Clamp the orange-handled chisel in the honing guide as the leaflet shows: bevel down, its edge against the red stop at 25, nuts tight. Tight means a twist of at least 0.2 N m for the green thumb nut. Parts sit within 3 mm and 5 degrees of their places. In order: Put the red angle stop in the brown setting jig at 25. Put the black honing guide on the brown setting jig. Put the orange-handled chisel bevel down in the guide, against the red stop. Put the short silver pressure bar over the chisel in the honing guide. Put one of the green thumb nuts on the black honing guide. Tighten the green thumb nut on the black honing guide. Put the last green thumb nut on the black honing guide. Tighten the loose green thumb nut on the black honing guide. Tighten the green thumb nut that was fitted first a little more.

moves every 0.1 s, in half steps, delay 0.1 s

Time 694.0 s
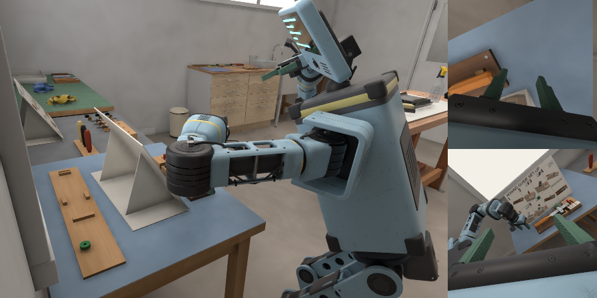C523 R545534520419536453465534587110e607573593 L497621454500600501508501400053e488563380

L485518394500472500500
L485522394498472498500
L484516396498474500500
L484518396500472500500
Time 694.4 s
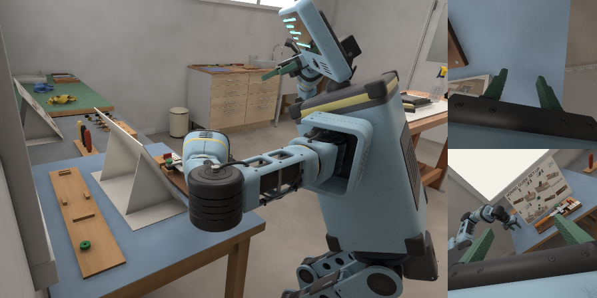C523 R545534520419536453464534587110e607572593 L493625428500600500532500405053e507564352

L476518399500470500500
L466516401498470500500
L452514409498468500500
L436512420500466500500
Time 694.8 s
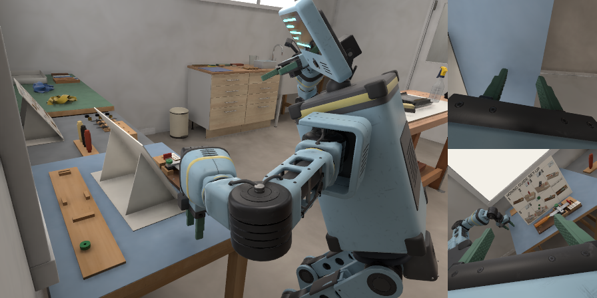C523 R545534520419536453464534587110e607572593 L485629406500600500553500415053e522563340

L420508434500466500500e508504492
L407504448500468500500e484508508
L399500466498470500500
L396496482498474500500
